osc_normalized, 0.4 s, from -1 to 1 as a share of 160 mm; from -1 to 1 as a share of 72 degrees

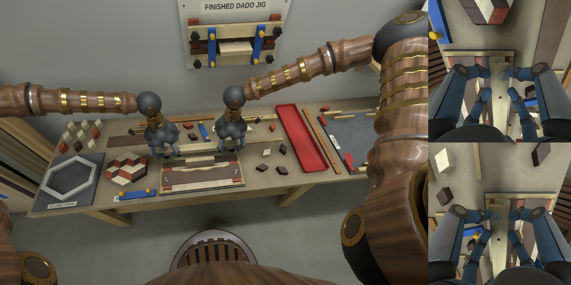R 558 -136 88, 0 0 -100, -70 71 0, 54, tips 0 -37 177, 36 2 177, 2 36 176, -37 -4 177. L 561 149 87, 0 0 -100, 71 70 0, 53, tips 0 37 177, 37 -3 177, 3 -36 176, -37 3 177. Base. Camera 109 -9 786, 55 -7 -83, -13 -99 0

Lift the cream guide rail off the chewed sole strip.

[0.001, 0.001, -0.022, 0.000, 0.000, 0.000, 0.60, 0.000, 0.000, 0.000, 0.000, 0.000, 0.000, 0.000, 0.000, 0.000, 0.000, 0.000, 0.000, -0.002, 0.000, -0.018, 0.000, 0.000, 0.000, 0.61, 0.000, 0.000, 0.000, 0.000, 0.000, 0.000, 0.000, 0.000, 0.000, 0.000, 0.000, 0.000, 0.000, 0.000, 0.000]
